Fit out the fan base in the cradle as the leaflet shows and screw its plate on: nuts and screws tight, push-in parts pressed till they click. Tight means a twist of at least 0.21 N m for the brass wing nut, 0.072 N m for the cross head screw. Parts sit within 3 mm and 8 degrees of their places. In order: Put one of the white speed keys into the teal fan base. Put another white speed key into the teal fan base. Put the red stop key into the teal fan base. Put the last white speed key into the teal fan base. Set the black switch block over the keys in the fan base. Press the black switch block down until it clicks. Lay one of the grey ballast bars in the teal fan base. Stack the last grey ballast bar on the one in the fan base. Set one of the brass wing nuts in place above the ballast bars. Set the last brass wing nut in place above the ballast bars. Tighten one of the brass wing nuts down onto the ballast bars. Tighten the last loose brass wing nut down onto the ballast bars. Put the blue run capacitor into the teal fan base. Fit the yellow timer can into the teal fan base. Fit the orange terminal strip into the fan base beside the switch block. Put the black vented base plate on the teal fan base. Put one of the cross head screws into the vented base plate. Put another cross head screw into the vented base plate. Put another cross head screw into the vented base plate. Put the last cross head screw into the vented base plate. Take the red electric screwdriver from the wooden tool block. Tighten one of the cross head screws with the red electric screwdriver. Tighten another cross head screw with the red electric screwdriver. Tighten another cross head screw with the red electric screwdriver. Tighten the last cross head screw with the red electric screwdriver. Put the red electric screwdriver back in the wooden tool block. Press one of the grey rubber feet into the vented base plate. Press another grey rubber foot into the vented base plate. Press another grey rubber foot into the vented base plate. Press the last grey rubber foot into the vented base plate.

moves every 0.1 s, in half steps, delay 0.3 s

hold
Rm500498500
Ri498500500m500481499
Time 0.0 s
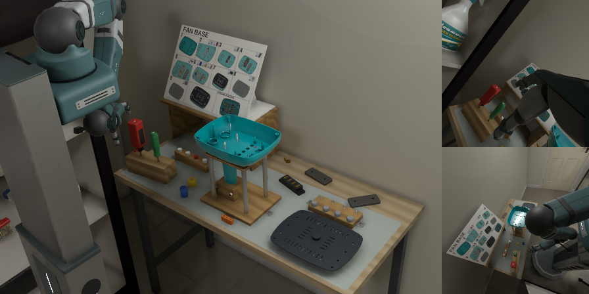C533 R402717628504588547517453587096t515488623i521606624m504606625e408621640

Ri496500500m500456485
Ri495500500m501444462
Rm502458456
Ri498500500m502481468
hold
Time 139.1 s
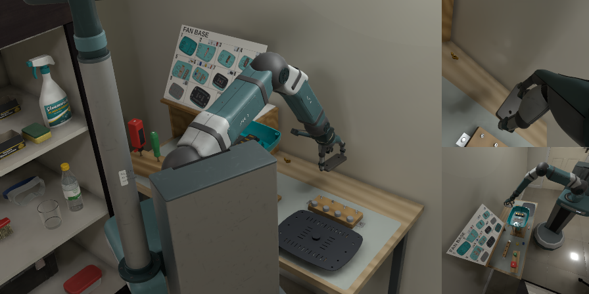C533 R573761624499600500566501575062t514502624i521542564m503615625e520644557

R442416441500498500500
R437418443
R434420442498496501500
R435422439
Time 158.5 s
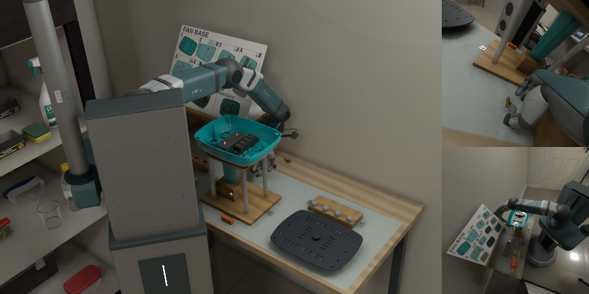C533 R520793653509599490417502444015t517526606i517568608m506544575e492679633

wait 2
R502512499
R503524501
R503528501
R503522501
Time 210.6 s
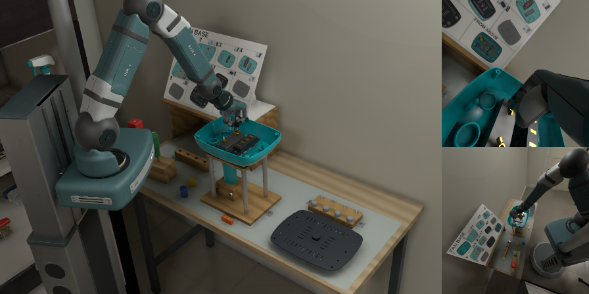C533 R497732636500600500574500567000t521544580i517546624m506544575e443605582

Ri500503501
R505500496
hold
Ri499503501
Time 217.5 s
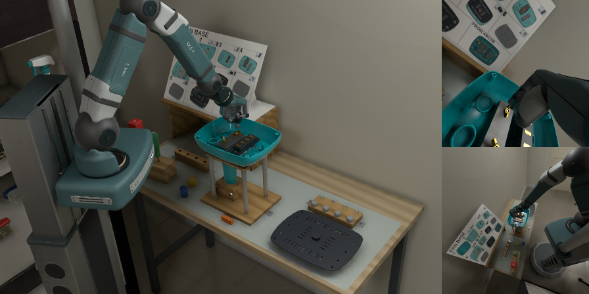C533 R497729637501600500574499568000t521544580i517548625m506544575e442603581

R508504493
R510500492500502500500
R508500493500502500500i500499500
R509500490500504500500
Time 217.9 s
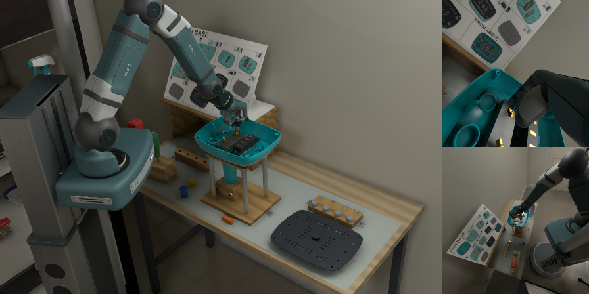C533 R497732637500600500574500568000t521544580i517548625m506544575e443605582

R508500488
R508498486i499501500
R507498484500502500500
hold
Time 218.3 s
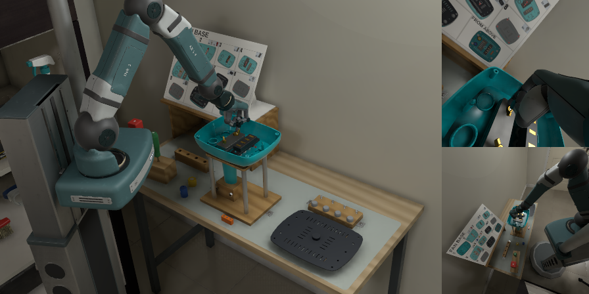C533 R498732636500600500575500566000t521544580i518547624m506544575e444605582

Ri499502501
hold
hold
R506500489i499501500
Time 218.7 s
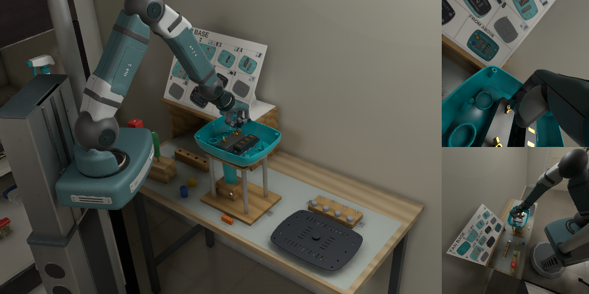C533 R499732635500600500575500566000t521544580i518547624m506544575e444605582

Ri499500500
hold
Ri499501500
Ri499500500
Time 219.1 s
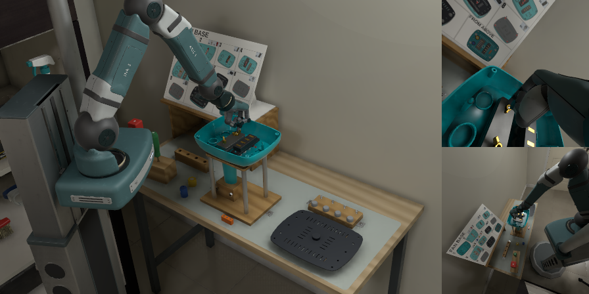C533 R499732635500600500575500566000t521544580i517548625m506544575e444605582

R508500486
R506498483500502500500
R506500483
hold
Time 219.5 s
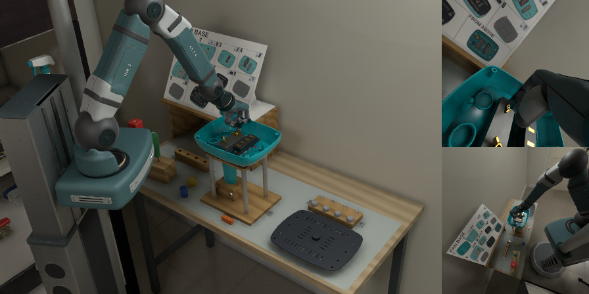C533 R499732635500600500575500566000t521544580i517547624m506544575e444605582

hold
hold
hold
R504500483
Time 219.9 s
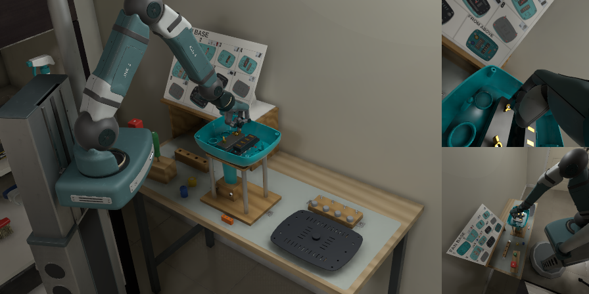C533 R499732635500600501576499565000t521544580i517549625m506544575e444605581

R505500481i499498499
hold
Ri500497499
Ri499498499
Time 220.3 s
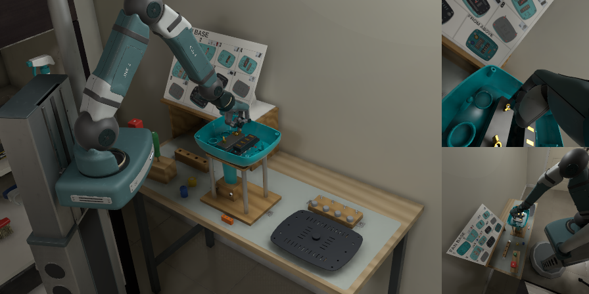C533 R499732635500600501576499565000t521544580i517550625m506544575e444605581

hold
Ri500496499
Ri500495499
hold
Ri500495498
R505500485i500495498
R503500490
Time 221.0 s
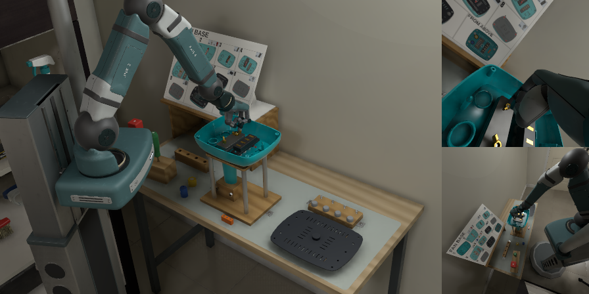C533 R499732634500600501576499565000t521544580i517550625m506544575e444605581

R501500497500498500500i500497499
R500500504
R497498508500496500500
R497488508
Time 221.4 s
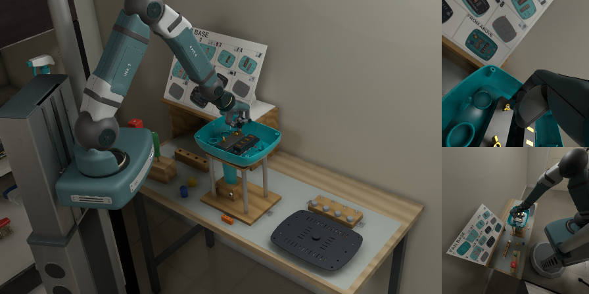C533 R499732635500600501576499565000t521544580i517548624m506544575e444605581

R498476505
R497468503i500501500
R498466501
R499478498
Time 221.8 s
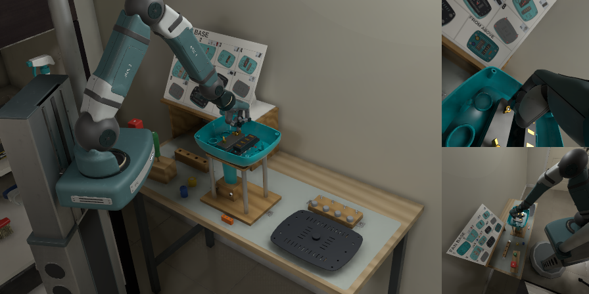C533 R499731636500600501575499566000t521544580i518545624m506544575e444605582

hold
hold
R502502499
R500498496
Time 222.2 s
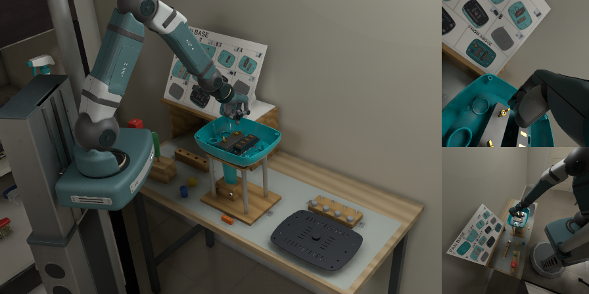C533 R498725637501600501575499567000t521544580i518545623m506544575e440602579

R493490481498502501500
R482482464499504503500
R472486444500506500500
R468498435500506500500
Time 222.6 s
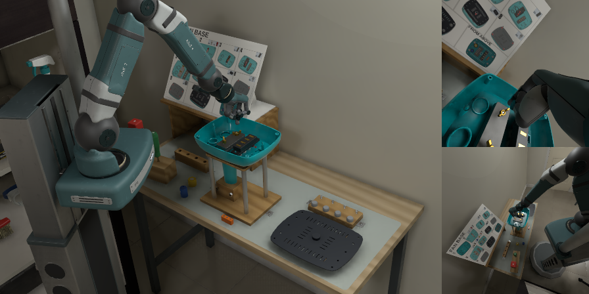C533 R498725636501600501575499567000t521544580i518545623m506544575e440602579

R474516446498504501500
R484526463498504501500
R491520482
R498508494
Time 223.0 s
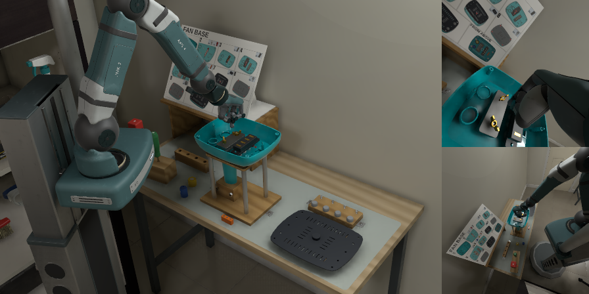C533 R493723626500600501577500564000t521544580i518545623m506544575e435597573

hold
hold
R500500500
hold
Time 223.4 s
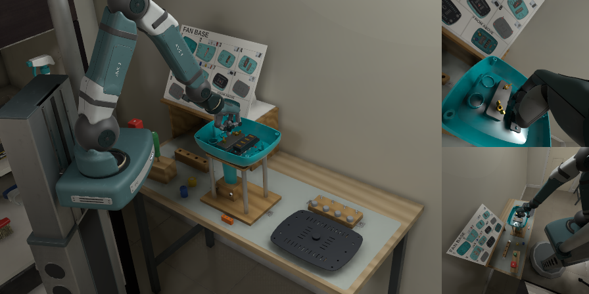C533 R491726621500600500578500563000t521544580i518545623m506544575e436598572

hold
R497510499
R494520500500498500500
R496522500
R497516499
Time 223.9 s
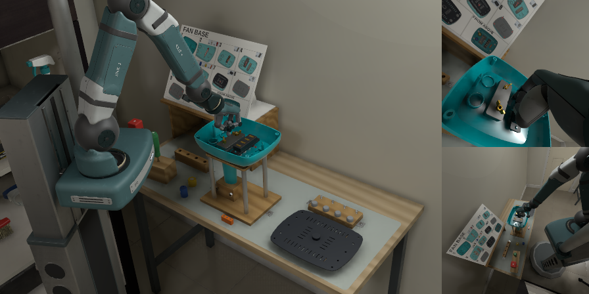C533 R491727621500600500578500563000t521544580i518545623m506544575e436598572

R496510491500502500500
R493504483
R490500480500502500500
R486500482500502500500
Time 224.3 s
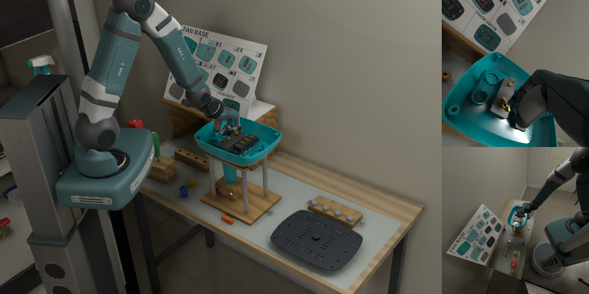C533 R490731621500600500578500563000t521544580i518545623m506544575e439599575

R482500486500500500500
R477500492500498500500i500501500
R476500499500496500500
R479500506500494500500
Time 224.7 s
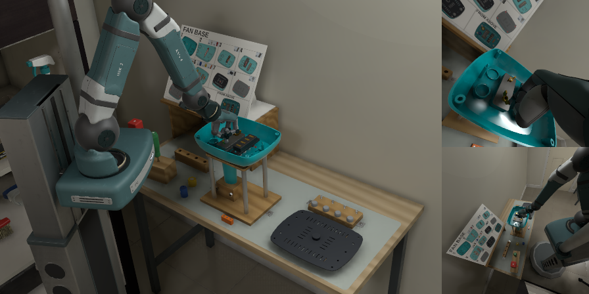C533 R488731617500600500579500562000t521544580i518546624m506544575e438599573

R482500514500494500500
R488500520500494500500
R494500524
R501500523500496500500i499502501
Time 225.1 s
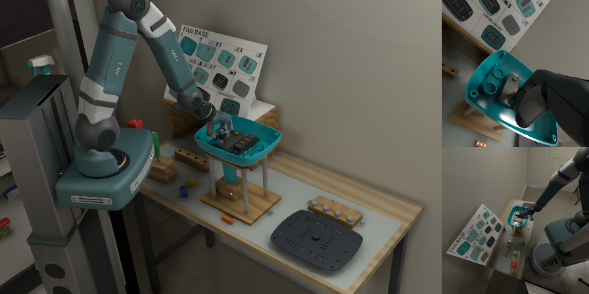C533 R483731617500600500576500564000t521544580i518546624m506544575e436598573

R506500521i499504501
R514500518
R518500512
R522500506500502500500i498507502
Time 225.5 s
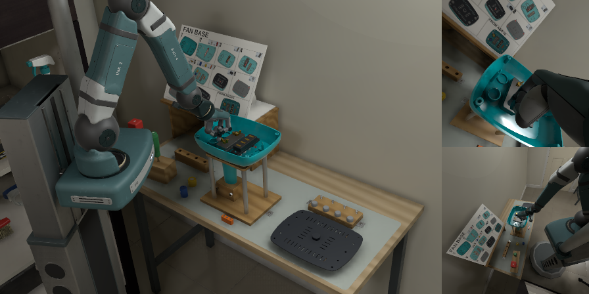C533 R483731622500600500574500567000t521544580i518544623m506544575e436598575

R523500499500504500500i498508503
R523500493500506500500i498509503
R518500486500506500500i499507502
R514500480500506500500
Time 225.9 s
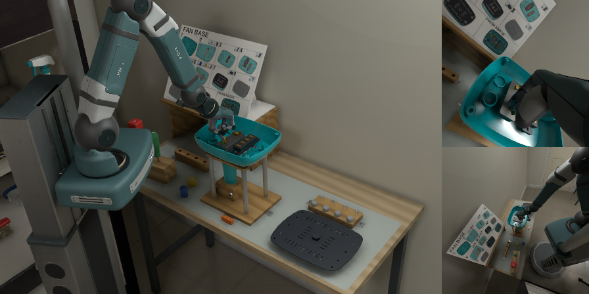C533 R486731624500600500575500566000t521544580i518545623m506544575e438599576

R506500476500506500500i499503501
R501500476i500499499
R493500477500502500500i500497499
R486500480
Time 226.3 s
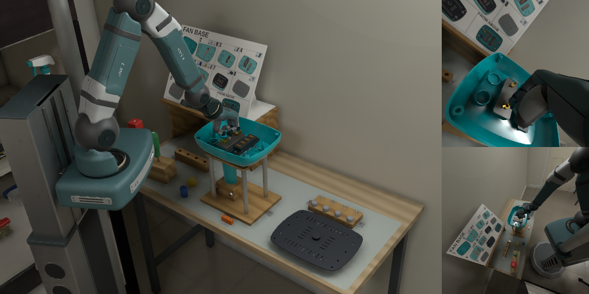C533 R489731621500600500577500563000t521544580i517552626m506544575e439600575

R482500486
R479500491500498500500
R478500500500496500500i501494498
R479500506500494500500i501491497
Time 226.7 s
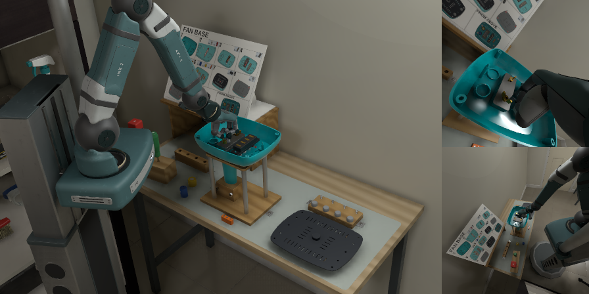C533 R488731617500600500578500562000t521544580i516554626m506544575e438599574

R480502514500494500500i501493498
R485502521500494500500i501494498
R492500524500494500500i500497499
R499500524i500501500
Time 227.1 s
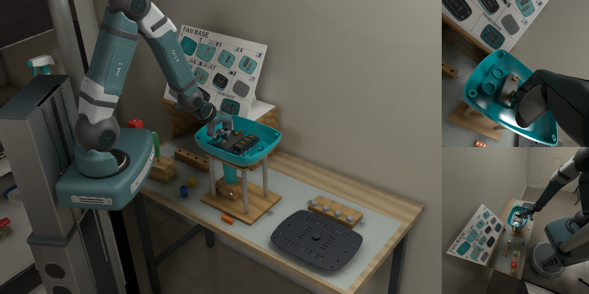C533 R483731618500600500576500564000t521544580i517549625m506544575e436598574

R506500521500498500500
R514500518i499503501
R518500514i499504502
R520502507500502500500i499505502
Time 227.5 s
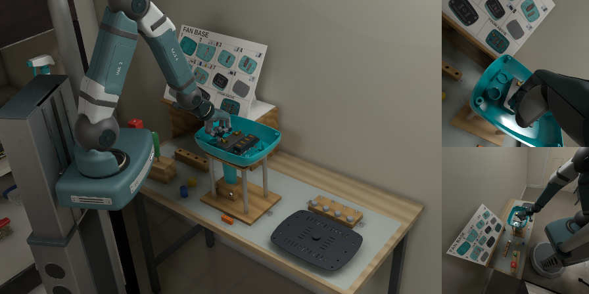C533 R483731622500600500575500567000t521544580i518544623m506544575e436598575

R522500500500504500500i499504502
R523500493500506500500
R520500486500506500500i499505502
R516500481500506500500
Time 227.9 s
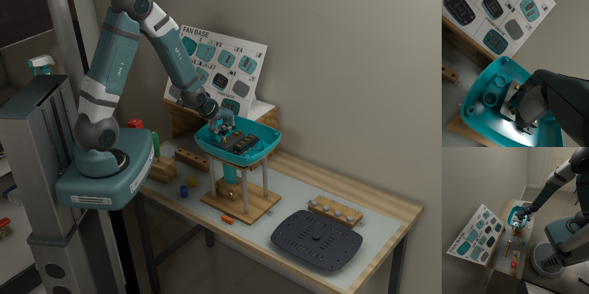C533 R486731624500600500575500566000t521544580i518544623m506544575e438600576

R508500477
R503502475500504500500i499507502
R495502476i499504501
R488502479
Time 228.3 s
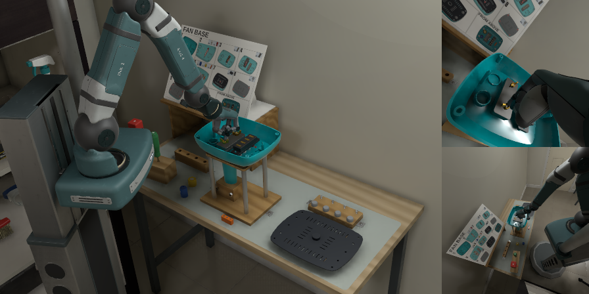C533 R489731622500600500578500563000t521544580i518545624m506544575e439600575

R488500485
R495500493500500500500
Ri500500499
Ri500499499
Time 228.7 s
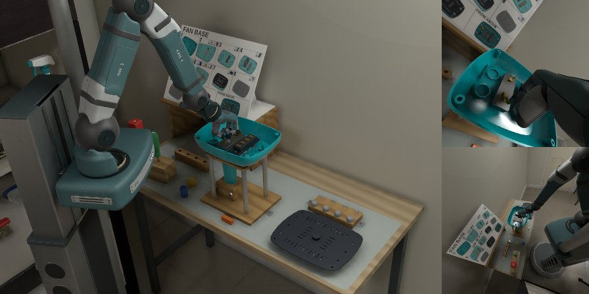C533 R488731618500600500579500562000t521544580i517551625m506544575e439599574

R497500497
R494502496
R490502495
R486502497500498500500i500500499
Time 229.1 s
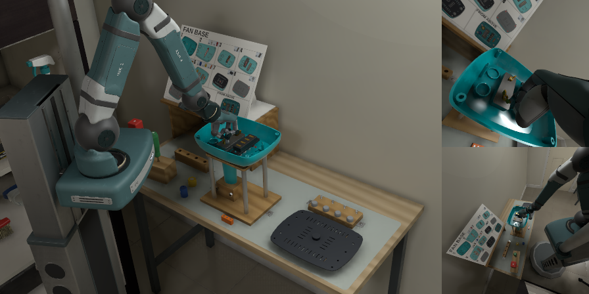C533 R488731617500600500579500562000t521544580i517550625m506544575e438599573

R487500499
R487500501500498500500
R486500503500496500500
R487498505
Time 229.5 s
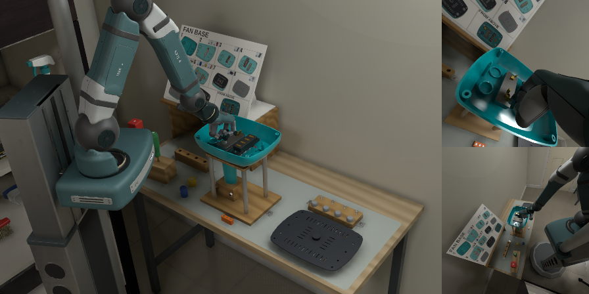C533 R486732617500600500578500562000t521544580i517549625m506544575e438599573

R488498509500496500500
R491500510
R494500511500496500500
R494500511
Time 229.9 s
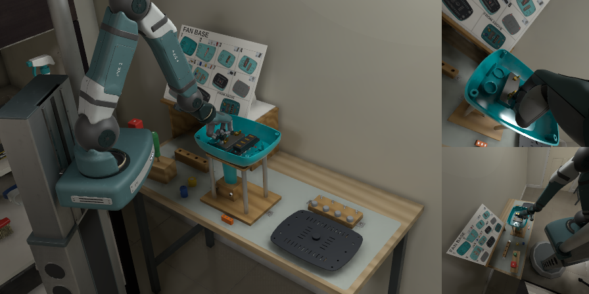C533 R484732617500600500577500564000t521544580i517547624m506544575e437598574

R494500513500498500500i499502501
R499500513500498500500
R501500513500498500500
R503500512500498500500i499503501
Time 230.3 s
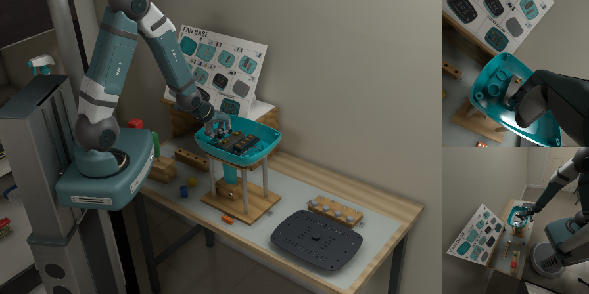C533 R482732619500600500575500566000t521544580i517546624m506544575e436598574

R505500513
R507500512
R508500510i499504501
R509502507
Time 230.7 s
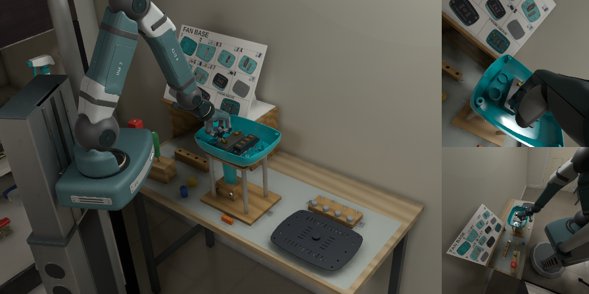C533 R482732622500600500574500567000t521544580i517546624m506544575e436599575

R511500506
R513500506
R514500503
R513500499500502500500
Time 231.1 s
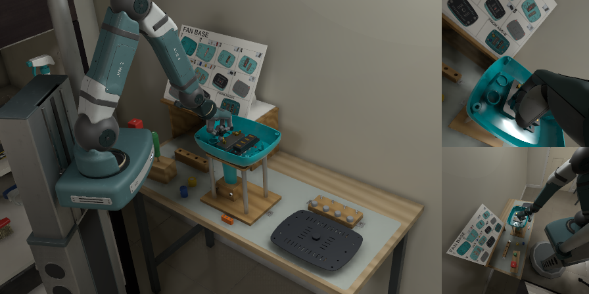C533 R484732623500600500574500567000t521544580i518545624m506544575e437599576

R514498497500504500500
R514498497i499506502
R513500495500502500500
R512500491500504500500i499507502
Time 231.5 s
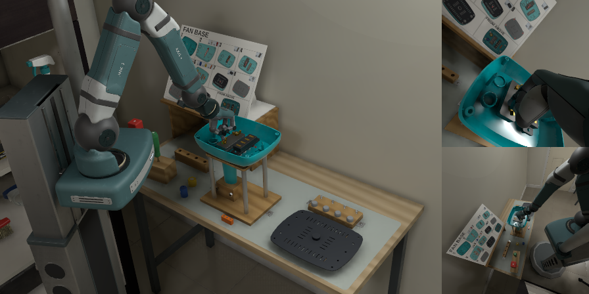C533 R486732624500600500575500566000t521544580i518545624m506544575e438600577

R508500488i499506502
R508500486500502500500
R506500487500504500500
R503500486i499501500
